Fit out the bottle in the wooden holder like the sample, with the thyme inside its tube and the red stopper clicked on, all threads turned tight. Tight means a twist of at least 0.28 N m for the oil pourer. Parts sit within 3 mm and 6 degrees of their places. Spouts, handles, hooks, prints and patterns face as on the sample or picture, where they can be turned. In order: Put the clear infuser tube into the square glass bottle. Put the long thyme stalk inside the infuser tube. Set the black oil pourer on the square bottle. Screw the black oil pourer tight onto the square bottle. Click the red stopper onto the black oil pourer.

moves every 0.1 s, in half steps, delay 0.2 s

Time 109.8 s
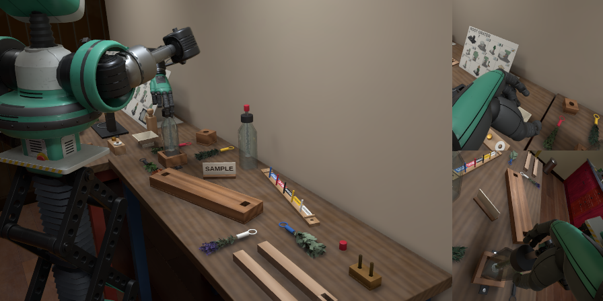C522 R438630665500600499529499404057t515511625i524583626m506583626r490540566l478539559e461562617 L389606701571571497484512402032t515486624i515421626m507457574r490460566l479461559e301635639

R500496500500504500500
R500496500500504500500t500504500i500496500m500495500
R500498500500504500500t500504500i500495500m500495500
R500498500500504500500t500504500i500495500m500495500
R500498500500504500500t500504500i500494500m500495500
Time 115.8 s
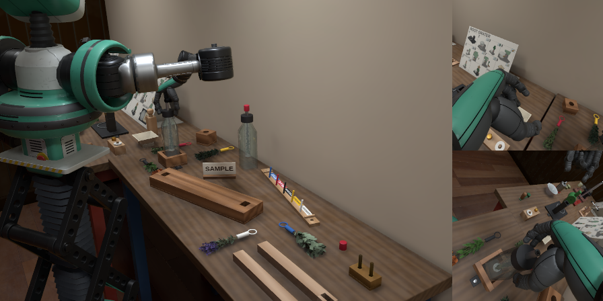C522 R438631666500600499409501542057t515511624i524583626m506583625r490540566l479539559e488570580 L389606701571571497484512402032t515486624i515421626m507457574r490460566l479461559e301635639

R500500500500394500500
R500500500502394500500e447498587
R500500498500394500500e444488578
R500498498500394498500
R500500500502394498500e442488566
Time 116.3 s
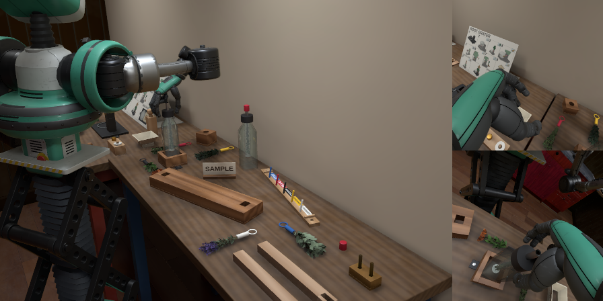C522 R438631666498600499413498450057t515511624i524583626m506583625r490540566l479539559e479574600 L389606701571571497484512402032t515486624i515421626m507457574r490460566l479461559e301635639

R502500502502394498500
R504500501502394498500e452464542
R502500500501394496500e459454533
R502498500501400496500e469454521
R502498500502436498500
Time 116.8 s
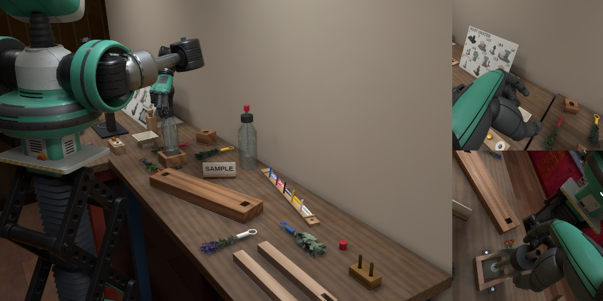C522 R438631666498600499490499400057t515511624i524583626m506583625r490540566l479539559e465569615 L389606701571571497484512402032t515486624i515421626m507457574r490460566l479461559e301635639

R502498502500474500500
hold
hold
hold
hold
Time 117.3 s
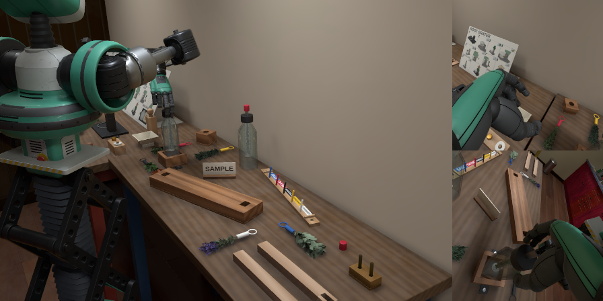C522 R438631666499600498529499404057t515511624i524583626m506583625r490540566l479539559e461564617 L389606701571571497484512402032t515486624i515421626m507457574r490460566l479461559e301635639

R500498498502502498500t500506500i500496500m501495500
R500498500502504500500
R502496500500504500500i500496500m500495500
R502498500500504500500t500504500i500495500m500495500
R500498500500504500500t500504500i500495500m500495500
R498498500500504500500i500494500m500495500
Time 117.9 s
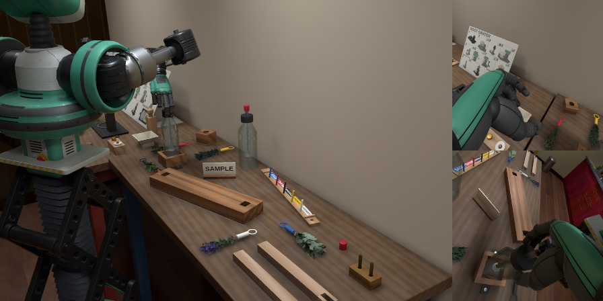C522 R438630666500600499527499404048t515516624i524579626m507579625r490540566l479539559e461563617 L389606701571571497484512402032t515486624i515421626m507457574r490460566l479461559e301635639

R500498500500504500500t500504500i500494500m500495500
R500500498500504500500t500498500i500494500m500495500
R500502500500504500500t500503499i500498499m500499499
R500502500500510500500t501505499m500499499r500500498l500500498
R498502500500546500500r500500497e504506499
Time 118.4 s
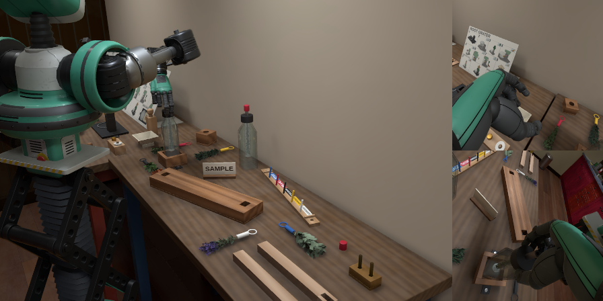C522 R438630666500600499523499403040t515518624i524572626m506573626r490540566l479539559e462564617 L389606701571571497484512402032t515486624i515421626m507457574r490460566l479461559e301635639

R498502500500586500500i499498500l500500497
R500502500500608500500r500500497e532510475
R502502498500612500500r500501498l500501498
R500500500500610500500
R498500500500610500500e557500440
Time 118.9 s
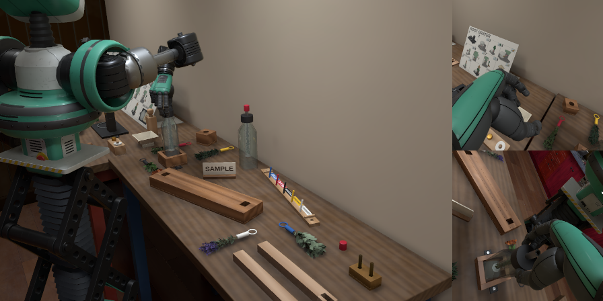C522 R438630666500600499472499404039t515519624i524573626m507573625r490540563l479539556e465566615 L389606701571571497484512402032t515486624i515421626m507457574r490460566l479461559e301635639

R500500500500612500500
R500500500500612500500e558490420
R500500500500610500500
R500500502500610500500e545484414
R500500502502612500500
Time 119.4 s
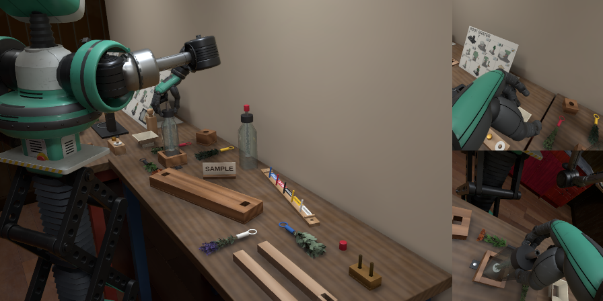C522 R438631666501600499404500473040t515518624i524573626m507573625r490541561l479540555e479566598 L389606701571571497484512402032t515486624i515421626m507457574r490460566l479461559e301635639

R500500502502610500500e524464423
R498498502502596500500
R498500502500580500500
R498500502500572500500e490442485
R498500502500568500500
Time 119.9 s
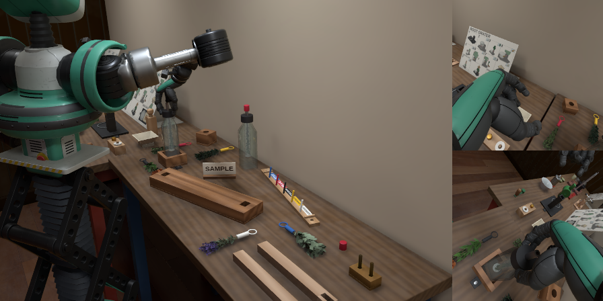C522 R438631666501600499422501563040t515518624i523573626m507573625r490541561l479540555e487558579 L389606700571571497484512402032t515486624i515421626m507457574r490460566l479461559e301635639

R498500500500564500500e488462500
R498500500498562500500e502500498
R500500502498568500500e511534502
R504500501500584498500e509546517
R505500503502588498500
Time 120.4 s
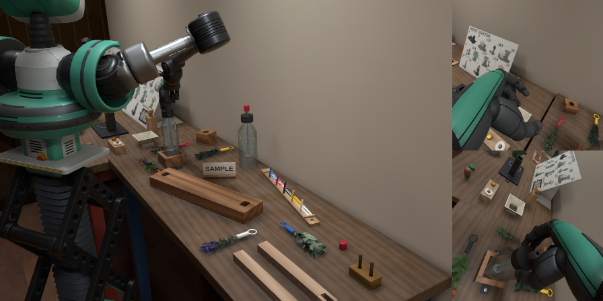C522 R437631666500600498471502596039t514518624i523573626m506573625r490541561l479540555e485548577 L389606701571571497484512402032t515486624i515421626m507457574r490460566l479461559e301635639

R501498504502560498500
hold
hold
hold
R502500500500520500500t502509499i500496499m500497499
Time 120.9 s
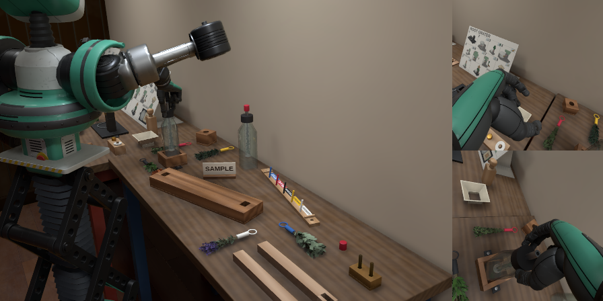C522 R438631666500600499525501597040t514518624i523573626m506573625r490541561l479540555e486554582 L389606701571571497484512402032t515486624i515421626m507457574r490460566l479461559e301635639

R502500500500542500500t503522495i499489497m499490497r500500499
R500500500500550500500t505537488i498482495m499483494r499501498l500500499
R498500502500548500500t506544483i498478493m499480492r500500497l500501498
R500498502500530500500
Ri497477493m500480492r500501497l500501498
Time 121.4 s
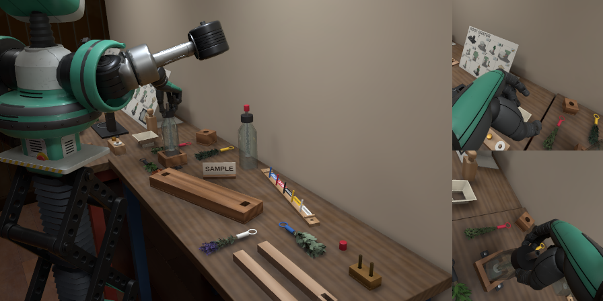C522 R438631666500600499546501589037t515520624i524572625m506572625r490541561l479540555e484554587 L389606701571571497484512402032t515486624i515421626m507457574r490460566l479461559e301635639

Rt506543482l500501498
hold
hold
hold
R500500500500522498500r500501499l500500499e489494520
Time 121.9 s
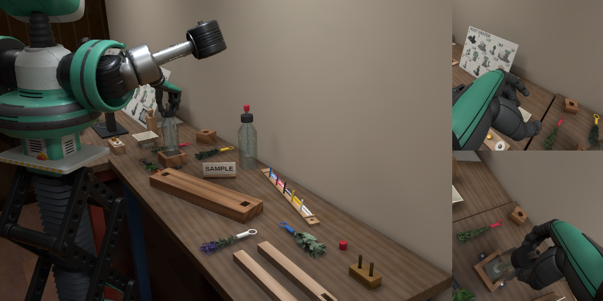C522 R438631666500600499558501582036t514521624i523571625m506571625r490542557l478542552e482554590 L389606701571571497484512402032t515486624i515421626m507457574r490460566l479461559e301635639

R502500500500540498500
R500500500500532500500
hold
hold
hold
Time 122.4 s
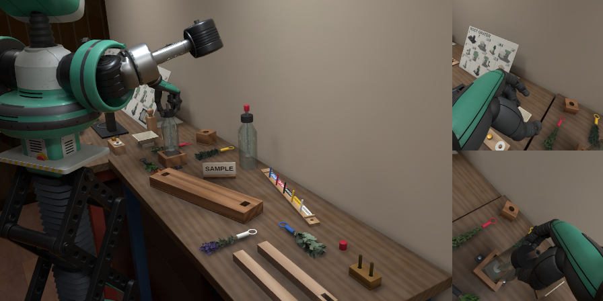C522 R438631666500600499572501569036t515521624i523572625m506572625r490543556l478542551e480554594 L389606701571571497484512402032t515486624i515421626m507457574r490460566l479461559e301635639

hold
hold
R500500500500498498500t504533489i498482495m500484495
Rt501512498i499494499m500494499
R502500500500496500500t500499500i500501500m500501500
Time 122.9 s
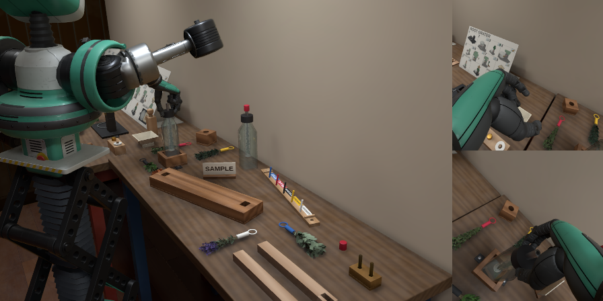C522 R438631666500600499572501569036t515521624i523572625m506571625r490543556l478542551e480554594 L389606701571571497484512402032t515486624i515421626m507457574r490460566l479461559e301635639

R502500500500494500500i500501500
R500500502500494500500t500499500i500502500m500502500
R500500502500488500500t500499500i500502500m500503500
R500500500500456500500t500495500i500506500m500506500r500499501l500499501e518496463
R500500498500420502500t500491499i500510500m500511500r500499502l501498504
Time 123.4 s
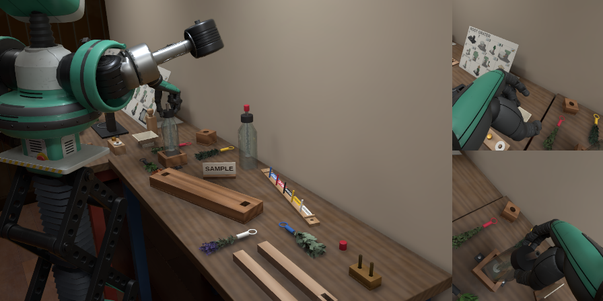C522 R438631666500600499569501572041t515517624i524574625m506573625r490543556l478542551e480554593 L389606701571571497484512402032t515486624i515421626m507457574r490460566l479461559e301635639

R502498498500402502500t499492500i500507500m500508500r500498506l500499503
R502498498500398502500t500496500i500504500m500504500r500499504l501498505e525508431
R500498500500406502500t500501500r500497504l500500503
R498498500502416502500t500502500r500498503l500500503
R498500500502422502500r500499503l500500502
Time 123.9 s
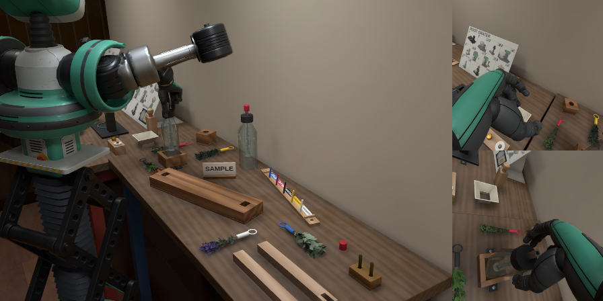C522 R438631666500600498502502600059t515509624i524582625m506583625r490541561l478540555e487555579 L389606700571571497484512402032t515486624i515421626m507457574r490460566l479461559e301635639

R500498502502426502500r500500502e505526495
R500498502502426502500r500501503l501499502e510556500
R502500498500420500500r500500502e506570511
R502500498500412500500r500501501
R500500498500404502500r500501501
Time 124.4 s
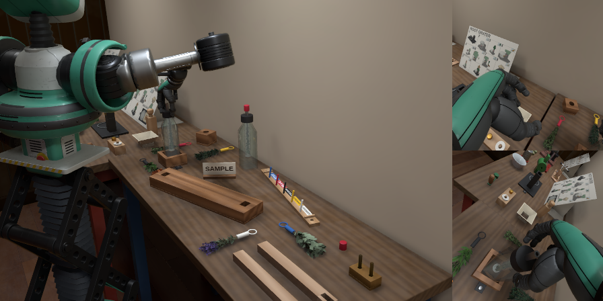C522 R438631666500600499438501578057t515510624i524583625m506583625r490540565l479539559e489561575 L389606701571571497484512402032t515486624i515421626m507457574r490460566l479461559e301635639

R498500498500398502500
R498500498500396502500
R498500500500396502500e461512587
R500500500500396500500
R500500500500396500500
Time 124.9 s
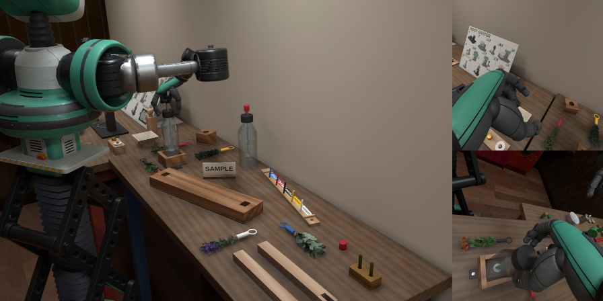C522 R438631666500600499400500502057t515510624i524583625m506583625r490540566l479539559e485572588 L389606701571571497484512402032t515486624i515421626m507457574r490460566l479461559e301635639

R500500498500414500500e454498566
R500500498500454498500
hold
R502500498500498498500
R502500500
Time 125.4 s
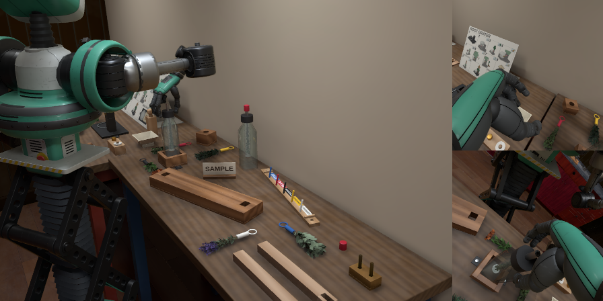C522 R438631666499600499420499439057t515510624i524583625m506583625r490540566l479539559e475573605 L389606701571571497484512402032t515486624i515421626m507457574r490460566l479461559e301635639

hold
hold
hold
R498498500500502500500t500503500i500498500m500498500
R498498500502504500500t500506500i500495500m500495500
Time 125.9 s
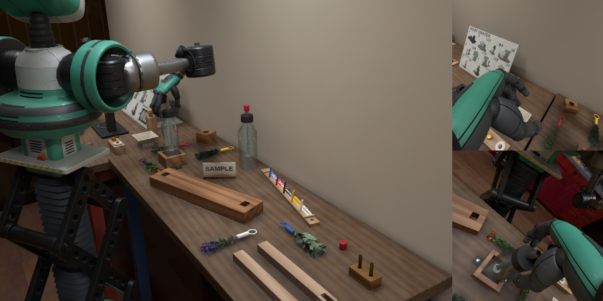C522 R438631666500600499421499439057t515510624i524583625m506583625r490540566l479539559e475573605 L389606701571571497484512402032t515486624i515421626m507457574r490460566l479461559e301635639

R498498502502504500500
R498498502500504500500t500505500i500495500m500495500
R498498502500504500500t500504500i500495500m500495500
R500500500500504500500t500504500i500495500
R500500500500504500500t500499500i500495500m500496500
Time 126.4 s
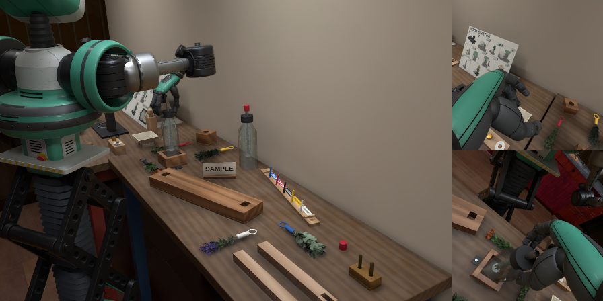C522 R438631666500600499419499441046t515516624i524577626m506577625r490540566l479539559e475572605 L389606701571571497484512402032t515486624i515421626m507457574r490460566l479461559e301635639

R500500498500504500500i500495500m500496500
R500502500500504500500i500499500m500496500
R500502500500510500500i500501500m500496500
R500502502500546500500t500502500i500498499m501500500
R502502502500584498500t500505500i500496500m500499500r500500498l500500499e543496438
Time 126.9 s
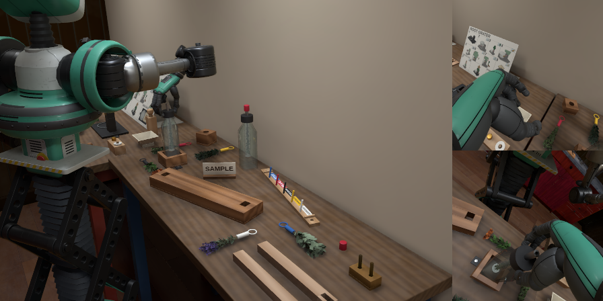C522 R437631666500600499417499445041t515516624i524572626m506572625r490540566l479539559e476573604 L389606701571571497484512402032t515486624i515421626m507457574r490460566l479461559e301635639

R502500500500604498500r500500497l500500498
R502500500500608500500i499496500l500500497e546486410
R500500500502610500500t502503500i499496499m500498499r500500497
R500500502502608500500l500501498
R500500502502598500500t504503500r499501498e520468436
